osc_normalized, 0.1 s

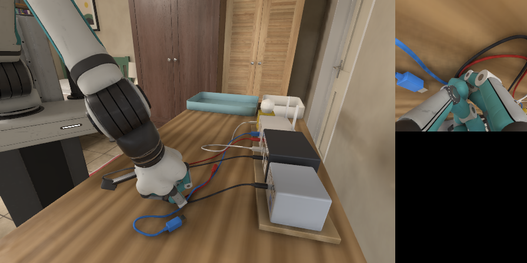R 530 298 850, -8 39 -92, -19 90 40, 25, tips 0 32 89, 5 2 142, -3 -12 124, 9 -14 107, -6 3 143. Base. Camera 833 140 1162, -75 52 -40, 57 82 1

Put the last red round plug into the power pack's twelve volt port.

[-0.015, -0.017, 0.000, 0.000, 0.000, 0.000, 0.60, 0.000, 0.000, 0.000, 0.000, 0.000, 0.000, 0.000, 0.000, 0.000, 0.000, 0.000, 0.000, 0.000, 0.000, 0.000, 0.000, 0.000, 0.000]
